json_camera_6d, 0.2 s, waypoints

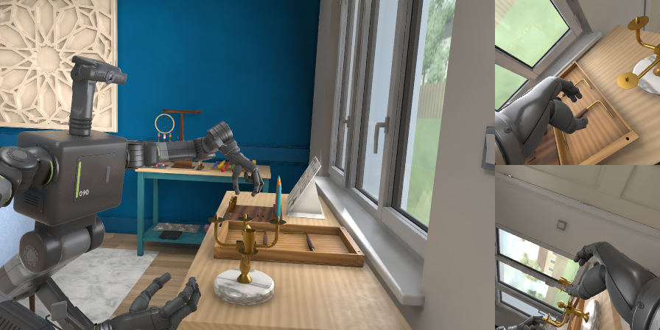R -134 228 701, 46 -50 73, 86 6 -50, 50, tips 15 14 125, 24 79 125, 6 79 125, -10 40 66, -21 39 59. L -6 93 1257, -5 99 12, -98 -7 16, 41, tips 15 -18 124, 24 -75 125, 7 -75 125, -10 -40 66, -21 -39 60. Base. Camera 499, 5 -99 -14
{"right": {"position": [-0.134, 0.228, 0.701], "rotation": [-0.208, -0.862, -0.462, 0.865, 0.059, -0.499], "gripper": 0.050, "thumb": [0.015, 0.014, 0.125], "index": [0.024, 0.079, 0.125], "middle": [0.006, 0.079, 0.125], "ring": [-0.010, 0.040, 0.066], "little": [-0.021, 0.039, 0.059]}, "left": {"position": [-0.006, 0.093, 1.257], "rotation": [-0.171, 0.112, -0.979, -0.984, -0.066, 0.164], "gripper": 0.041, "thumb": [0.015, -0.018, 0.124], "index": [0.024, -0.075, 0.125], "middle": [0.007, -0.075, 0.125], "ring": [-0.010, -0.040, 0.066], "little": [-0.021, -0.039, 0.060]}, "base": [0.000, 0.000, 0.000]}

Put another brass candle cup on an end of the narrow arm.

{"right": {"position": [-0.134, 0.228, 0.701], "rotation": [-0.210, -0.859, -0.468, 0.868, 0.056, -0.494], "gripper": 0.051, "thumb": [0.015, 0.014, 0.125], "index": [0.024, 0.079, 0.125], "middle": [0.007, 0.080, 0.125], "ring": [-0.010, 0.041, 0.065], "little": [-0.021, 0.039, 0.059]}, "left": {"position": [-0.015, 0.103, 1.365], "rotation": [0.017, 0.127, -0.992, -0.999, -0.043, -0.022], "gripper": 0.041, "thumb": [0.015, -0.019, 0.124], "index": [0.024, -0.074, 0.125], "middle": [0.007, -0.075, 0.125], "ring": [-0.010, -0.040, 0.066], "little": [-0.021, -0.039, 0.060]}, "base": [0.000, 0.000, -0.001]}
